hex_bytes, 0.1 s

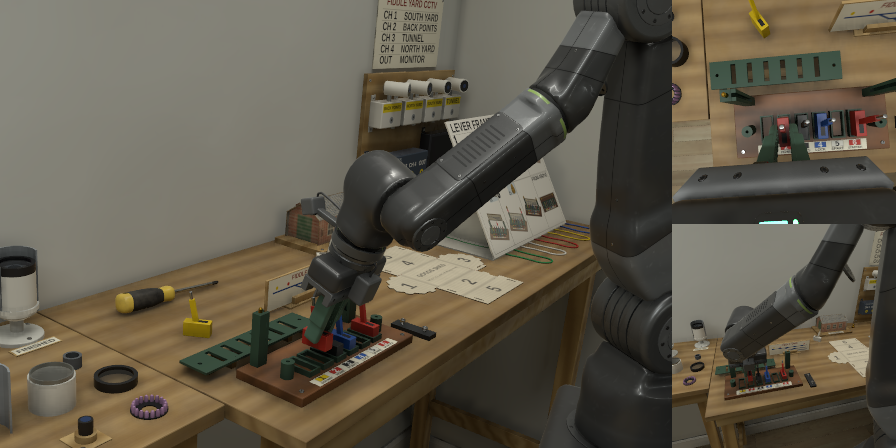R 12 423 951, -27 94 20, 58 0 81, 15. Base. Camera 486, 2 28 96, 100 -8 0

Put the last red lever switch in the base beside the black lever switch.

7FB801815800800800FFF800800800
